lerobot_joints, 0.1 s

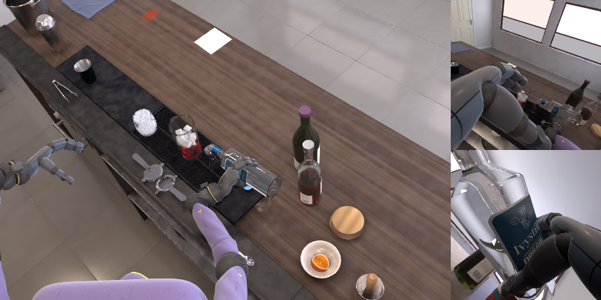R joints 49 1 -49 43 -65 -95 84, 628 -287 1182, 28 -86 -43, 37 -31 87, 70, tips 19 -6 105, 26 80 107, 7 80 107. L joints 75 36 -26 109 77 -86 78, 470 136 1538, -1 -80 -60, -100 1 0, 83, tips 17 11 104, 26 -92 107, 7 -92 107. Torso joints 581. Camera -189 -433 2472, 57 14 -81, 2 -99 -16
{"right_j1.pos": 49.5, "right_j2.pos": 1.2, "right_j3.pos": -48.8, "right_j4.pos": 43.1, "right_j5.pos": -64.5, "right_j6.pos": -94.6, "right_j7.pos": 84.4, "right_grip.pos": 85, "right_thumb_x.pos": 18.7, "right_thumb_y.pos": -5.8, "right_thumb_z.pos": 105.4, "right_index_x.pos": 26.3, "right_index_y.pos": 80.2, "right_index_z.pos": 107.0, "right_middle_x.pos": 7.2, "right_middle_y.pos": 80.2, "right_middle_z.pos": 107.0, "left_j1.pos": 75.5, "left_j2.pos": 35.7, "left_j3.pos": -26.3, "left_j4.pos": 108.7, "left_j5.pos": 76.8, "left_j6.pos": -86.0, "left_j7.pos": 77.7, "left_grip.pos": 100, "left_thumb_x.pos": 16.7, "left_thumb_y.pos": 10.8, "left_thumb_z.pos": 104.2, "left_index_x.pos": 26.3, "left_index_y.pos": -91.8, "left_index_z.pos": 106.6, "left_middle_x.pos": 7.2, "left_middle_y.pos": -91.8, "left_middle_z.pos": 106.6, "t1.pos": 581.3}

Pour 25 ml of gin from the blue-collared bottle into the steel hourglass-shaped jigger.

{"right_j1.pos": 49.4, "right_j2.pos": 1.3, "right_j3.pos": -48.8, "right_j4.pos": 43.6, "right_j5.pos": -64.6, "right_j6.pos": -94.8, "right_j7.pos": 84.1, "right_grip.pos": 67, "right_thumb_x.pos": 20.8, "right_thumb_y.pos": 28.3, "right_thumb_z.pos": 106.4, "right_index_x.pos": 26.3, "right_index_y.pos": 57.8, "right_index_z.pos": 104.1, "right_middle_x.pos": 6.2, "right_middle_y.pos": 68.1, "right_middle_z.pos": 106.0, "left_j1.pos": 75.4, "left_j2.pos": 35.8, "left_j3.pos": -26.2, "left_j4.pos": 108.8, "left_j5.pos": 76.8, "left_j6.pos": -86.0, "left_j7.pos": 77.7, "left_grip.pos": 100, "left_thumb_x.pos": 16.7, "left_thumb_y.pos": 10.8, "left_thumb_z.pos": 104.2, "left_index_x.pos": 26.3, "left_index_y.pos": -91.7, "left_index_z.pos": 106.6, "left_middle_x.pos": 7.2, "left_middle_y.pos": -91.7, "left_middle_z.pos": 106.6, "t1.pos": 581.4}
